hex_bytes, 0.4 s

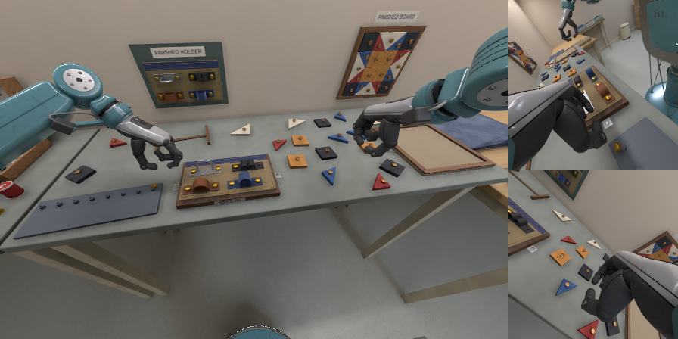R 253 249 309, 0 100 0, -15 0 99, 4, tips 18 33 107, 18 61 108, 6 44 74. L -235 316 308, 3 97 -24, -99 -1 -16, 11, tips 18 -29 106, 18 -66 108, 6 -44 74. Base. Head -9 46. Camera 381, 0 72 70, 100 0 0

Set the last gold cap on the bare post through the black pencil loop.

800800800800800800F568008008008008008008008008007669A098E7C484C9D1E15800800800800800800800800800800800800800800
